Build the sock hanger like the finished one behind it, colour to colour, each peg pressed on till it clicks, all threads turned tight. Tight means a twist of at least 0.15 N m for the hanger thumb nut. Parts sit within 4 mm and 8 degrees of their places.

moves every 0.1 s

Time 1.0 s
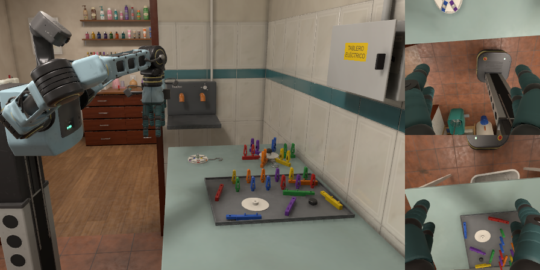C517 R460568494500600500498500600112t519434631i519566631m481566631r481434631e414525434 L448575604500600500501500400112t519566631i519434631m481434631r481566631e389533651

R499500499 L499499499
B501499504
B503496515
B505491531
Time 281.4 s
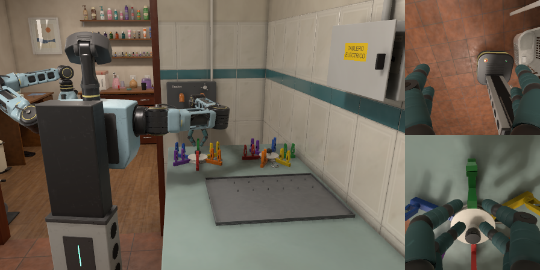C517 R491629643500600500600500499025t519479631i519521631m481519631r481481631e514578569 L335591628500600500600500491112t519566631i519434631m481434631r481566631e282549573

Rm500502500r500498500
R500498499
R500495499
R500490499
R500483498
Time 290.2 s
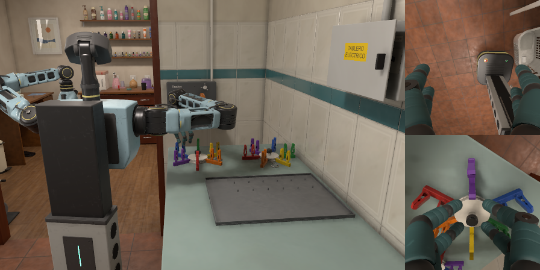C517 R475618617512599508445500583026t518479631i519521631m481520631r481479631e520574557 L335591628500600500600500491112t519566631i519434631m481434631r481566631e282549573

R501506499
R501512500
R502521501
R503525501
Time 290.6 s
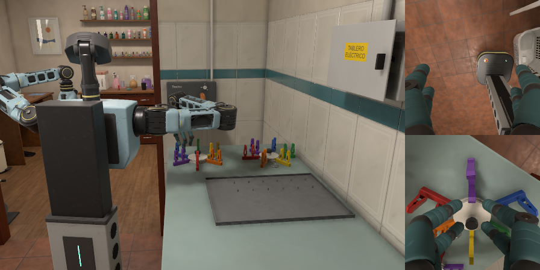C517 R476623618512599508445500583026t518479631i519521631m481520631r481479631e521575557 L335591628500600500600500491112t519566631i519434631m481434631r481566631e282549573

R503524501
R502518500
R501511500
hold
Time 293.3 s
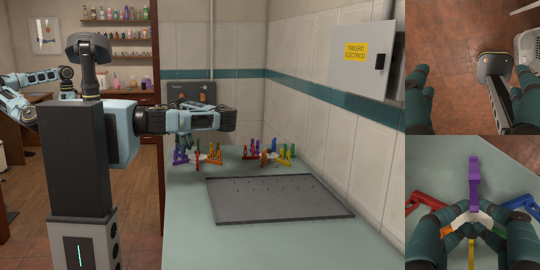C517 R476629618512599508445500584008t518490631i519514631m481507629r481493630e521577557 L335591628500600500600500491112t519566631i519434631m481434631r481566631e282549573

R499499499500502500500
hold
hold
hold
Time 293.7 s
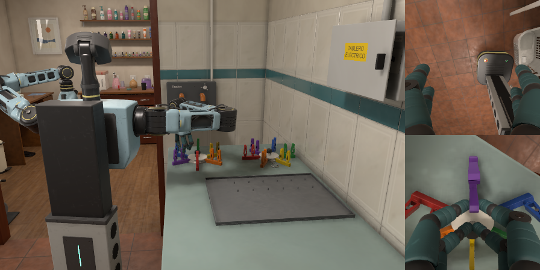C517 R476629618512599507447500585008t518490631i519514631m481507629r481493630e520577557 L335591628500600500600500491112t519566631i519434631m481434631r481566631e282549573

Rt500504499i500494498r500501499
Rt500501500i500498500m500499500r500501500
Rt500499500i500501500m500501500r500499500
Rt500497500i500503500m500504500r500497500
Rt500495499i500505499m500506500r500495500
Rt500490500i500509500m500511501r500490501
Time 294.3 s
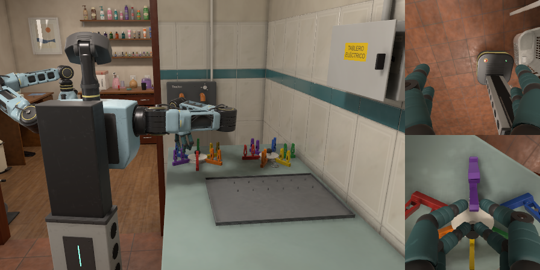C517 R476629618512599507447500585016t518486631i519518631m481511630r481489630e520577557 L335591628500600500600500491112t519566631i519434631m481434631r481566631e282549573

Rt500492500i500504500m500510501r500490501
Ri500501500
Rt500499500m500504501
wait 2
Rm500501500r500499500
hold
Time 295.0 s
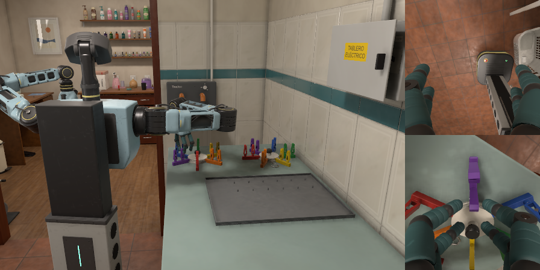C517 R476629618512599507447500585026t518479631i519521631m481520631r481480631e520577557 L335591628500600500600500491112t519566631i519434631m481434631r481566631e282549573

R500496499e500495501
R501492499500501500500
R503486500501506501500
R506482500501514502500
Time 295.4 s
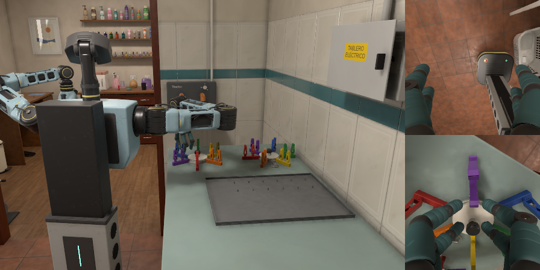C517 R477626618512599508449499586026t518479631i519521631m481521631r481480631e521575557 L335591628500600500600500491112t519566631i519434631m481434631r481566631e282549573

R511480501502526504500
R516481502503538505500
R521486503504550506500
R524491504504560506500
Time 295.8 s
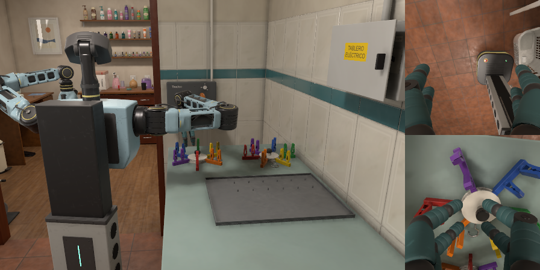C517 R482620619509599506491494599026t518479631i519521631m481521631r481480631e521574555 L335591628500600500600500491112t519566631i519434631m481434631r481566631e282549573

R526496505504566506500
R525498506504569506500
R524499507503570506500
R522499508503571505500
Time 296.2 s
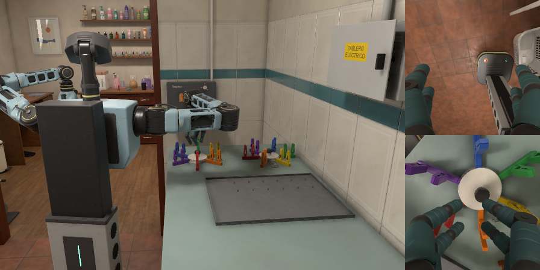C517 R490620621506600504564493577026t518479631i519521631m481521631r481480631e522574552 L335591628500600500600500491112t519566631i519434631m481434631r481566631e282549573

R520499510502571505500
R518499512502571504500e499498505
R517499514502571504500
R517498516502571503500
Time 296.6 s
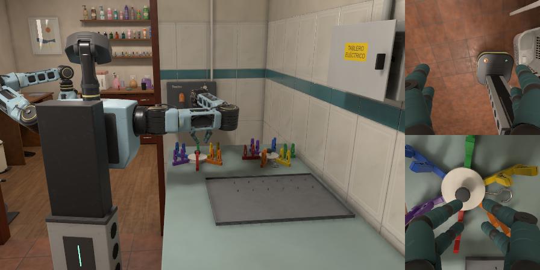C517 R496620625503600502600497507026t518479631i519521631m481521631r481480631e522574553 L335591628500600500600500491112t519566631i519434631m481434631r481566631e282549573

R517498518501571503500
R516498519500569503500
R515499519500562503500
R514499517500554502500
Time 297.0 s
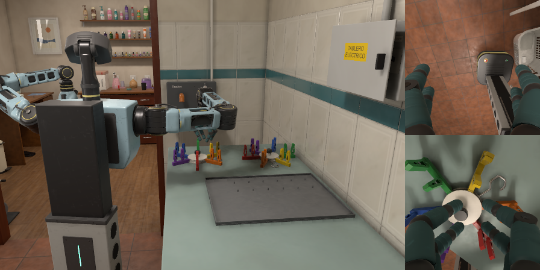C517 R502619632500600500578500437026t518479631i519521631m481521631r481480631e520575557 L335591628500600500600500491112t519566631i519434631m481434631r481566631e282549573

R511498513500541501500
R508498509500529500500
R504499505500516500500
hold
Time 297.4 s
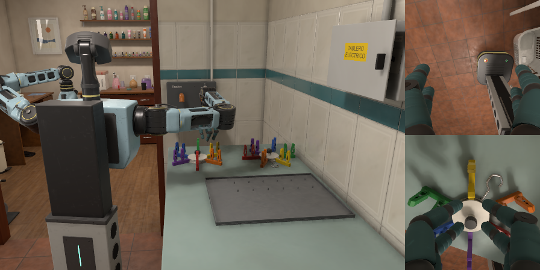C517 R504619635500600500554500416026t518479631i519521631m481521631r481480631e519575560 L335591628500600500600500491112t519566631i519434631m481434631r481566631e282549573

hold
R500499499
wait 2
R499505499500501500500
R499512499500501499500
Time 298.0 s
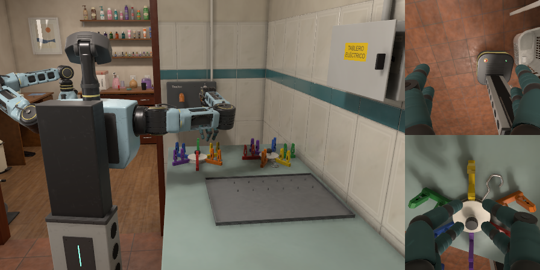C517 R504620635500600500553500415026t518479631i519521631m481521631r481480631e519575560 L335591628500600500600500491112t519566631i519434631m481434631r481566631e282549573

R499521499
R499526500
R499524499
R499518499501501500500
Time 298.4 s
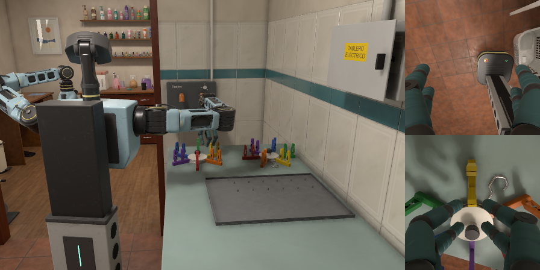C517 R504627635500600500552500415026t518479631i519521631m481521631r481480631e519577560 L335591628500600500600500491112t519566631i519434631m481434631r481566631e282549573

R500510499
R500505499
hold
Rt500505500i500494500m500495500r500504500
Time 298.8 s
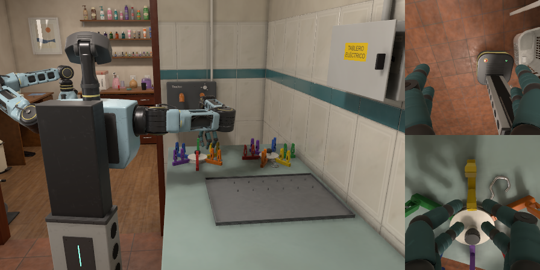C517 R504630635500600500552500414025t518480631i519521631m481520631r481480631e519578560 L335591628500600500600500491112t519566631i519434631m481434631r481566631e282549573

hold
Rt500505500m500495500r500504500
Rt500505500i500494500m500495500r500504500
Rt500505500i500494500m500495500r500504500
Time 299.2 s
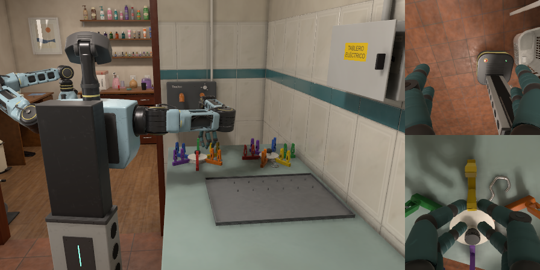C517 R504630635500600500552500414011t518486631i519514631m481514631r481485631e519578560 L335591628500600500600500491112t519566631i519434631m481434631r481566631e282549573

Rt500505500m500495500r500504500
Rt500501500i500499500m500496500r500504500
Rt500502499i500497499m500499500r500501500
Rt500505498i500492497m500495498r500504499
Rt500506498i500491497r500504498
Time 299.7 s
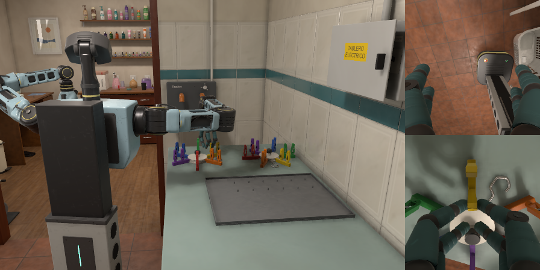C517 R504630635500600500552500414009t518488631i519513632m481510631r481488631e519578560 L335591628500600500600500491112t519566631i519434631m481434631r481566631e282549573

Ri500491497m500495498r500505498
hold
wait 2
R500499498500501500500
R500499498500503500500
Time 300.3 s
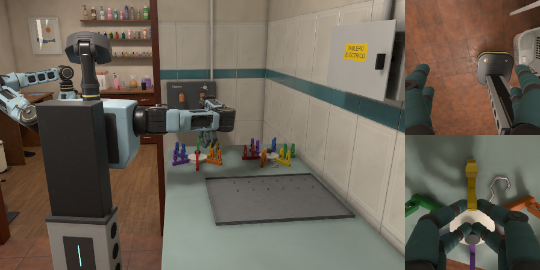C517 R504630635500600500551500414008t518488631i519512632m481506629r481492629e519578560 L335591628500600500600500491112t519566631i519434631m481434631r481566631e282549573

R500499498500504500500
R500499498500504500500e500496501
hold
hold
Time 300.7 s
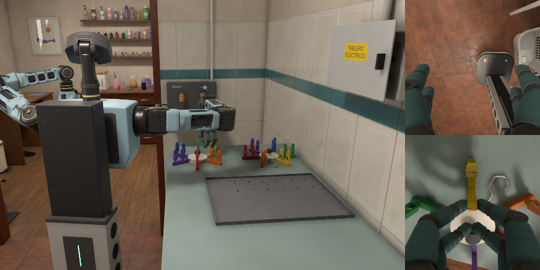C517 R504630635500600500548500412008t518488631i519512632m481506629r481492629e519577560 L335591628500600500600500491112t519566631i519434631m481434631r481566631e282549573

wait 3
Rt500503499i500496499m500499500r500501500
Rt500499500i500501500m500499500r500499500
Rt500498500i500502500m500502500r500498500
Rt500496500i500504500m500505500r500496500
Rt500491500i500509500m500511501r500491501
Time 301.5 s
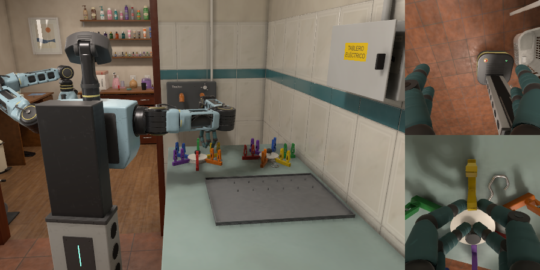C517 R504629635500600500548500412014t518485632i519515632m481509629r481489629e519577559 L335591628500600500600500491112t519566631i519434631m481434631r481566631e282549573

Rt500493499i500507499m500511501r500491501
Rm500509501r500493501
Rt500499500i500501499r500496501
Rr500497501
Rm500502500
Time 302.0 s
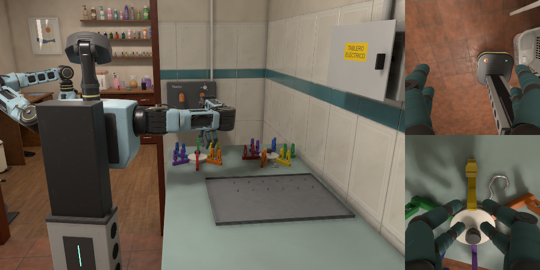C517 R504629635500600500548500412026t518479631i519521631m481519631r481480631e519577559 L335591628500600500600500491112t519566631i519434631m481434631r481566631e282549573

R500498499t500501500
R500496499
R499492498500498500500
R497487496500495500500
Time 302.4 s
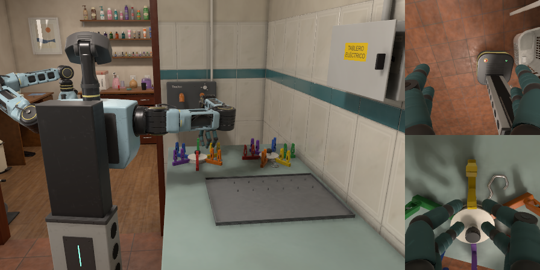C517 R504628635500600500549500413025t518479631i519521631m481521631r481480631e519576559 L335591628500600500600500491112t519566631i519434631m481434631r481566631e282549573

R492482493500488500500
R487480488500478500500
R480482482500467500500t500493500i500507500m500507500r500493500
R474487476499457500500
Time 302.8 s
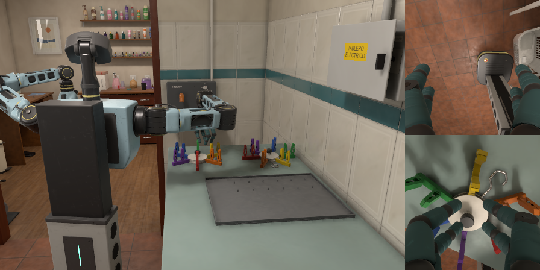C517 R500622631501600501570500428031t518476631i519523631m481523631r481477631e520575558 L335591628500600500600500491112t519566631i519434631m481434631r481566631e282549573

R472493474499453500500
R473498476499455500500
R478501481499463500500
R484503486499473500500
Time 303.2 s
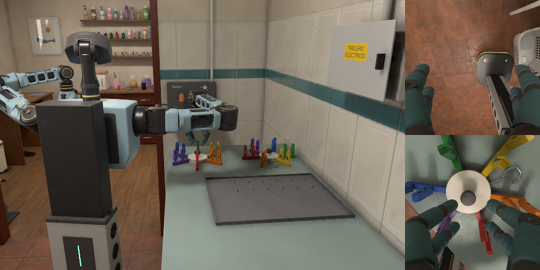C517 R491622624501600500595499468039t518473631i519527631m481527631r481473631e521575555 L335591628500600500600500491112t519566631i519434631m481434631r481566631e282549573

R490502491500484501500
R495501495500492501500
hold
hold
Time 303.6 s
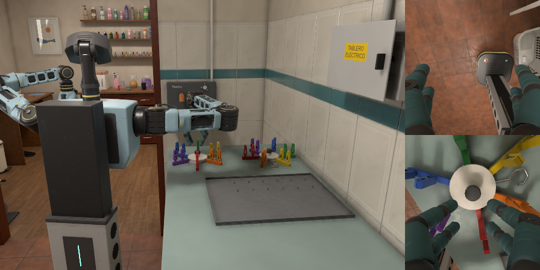C517 R490622623500600500598500478039t518473631i519527631m481527631r481473631e522575554 L335591628500600500600500491112t519566631i519434631m481434631r481566631e282549573

hold
R500505499500499500500
R500510498500497500500
R501519498500495500500
R501525498500494500500
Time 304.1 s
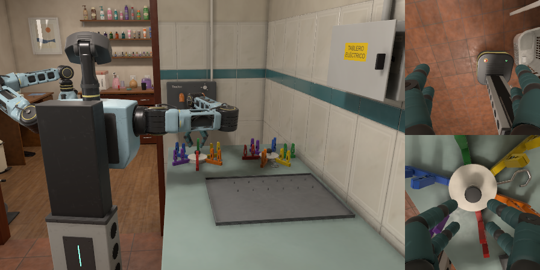C517 R490625623500600500598500481039t518473631i519527631m481527631r481473631e522576553 L335591628500600500600500491112t519566631i519434631m481434631r481566631e282549573

R501528498500495500500
R501527498
R501522499500498500500
R500515499
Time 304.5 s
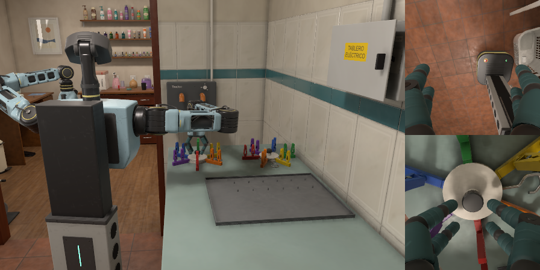C517 R490634623500600500599500485039t518473631i519527631m481527631r481473631e522578553 L335591628500600500600500491112t519566631i519434631m481434631r481566631e282549573

R500508499
hold
hold
Rt500506500i500494500m500495500r500506500
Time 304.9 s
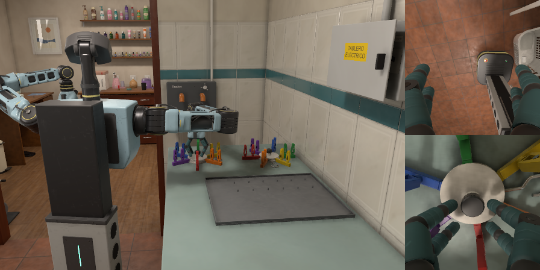C517 R490636623500600500599500486039t518473631i519527631m481527631r481473631e522578553 L335591628500600500600500491112t519566631i519434631m481434631r481566631e282549573

Rt500503499i500496499m500497500r500504499
Rt500511497i500484496m500484496r500516495
Rt500505500i500495500m500496500r500505500
Rt500500501i500502501m500497501r500503501
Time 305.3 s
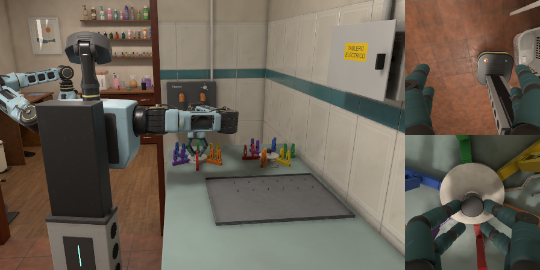C517 R490636623500600500599500486026t518479630i519521630m481518629r481483629e522578553 L335591628500600500600500491112t519566631i519434631m481434631r481566631e282549573

Rt500497501m500499502r500500502
hold
Rt500510497i500486496m500489496r500512496
Rt500520493i500472488m500476488r500525488
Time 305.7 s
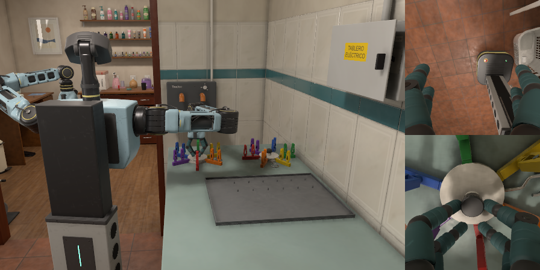C517 R490636623500600500599500486027t518479631i519521631m481516630r481485630e522578553 L335591628500600500600500491112t519566631i519434631m481434631r481566631e282549573

Rt501500500i500499500m500500501r500500501
Rt500508497i500485495m500493498r500506498
Rt500517493i500472487m500482491r500516491
Rt500524489i500464480m500473482r500526482
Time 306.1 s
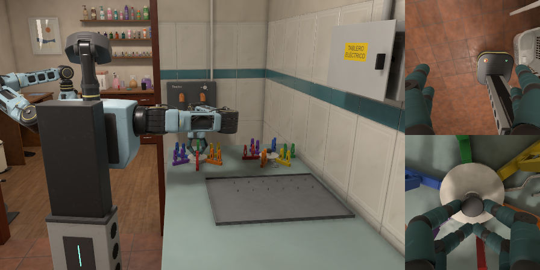C517 R490636623500600500599500486023t519481630i519519630m481505627r481495627e522578553 L335591628500600500600500491112t519566631i519434631m481434631r481566631e282549573

Rm500476484r500524484
Rt500524490i500464480m500476484r500524484
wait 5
R500500499
R499502499500502500500
R498503499500510500500
R496503500500520500500
R494503501500534500500
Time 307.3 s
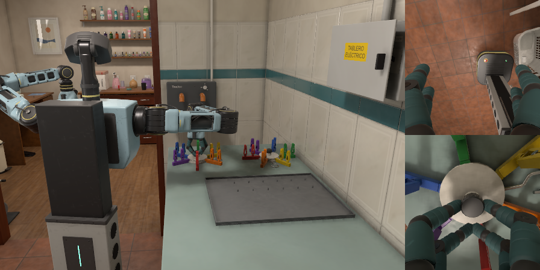C517 R490636623500600500597500477022t518481630i519519630m481505627r481495627e522578553 L335591628500600500600500491112t519566631i519434631m481434631r481566631e282549573

R492503502500547500500
R492503504500555500500e497500508
R492503506500559500500
R493503507500560500500
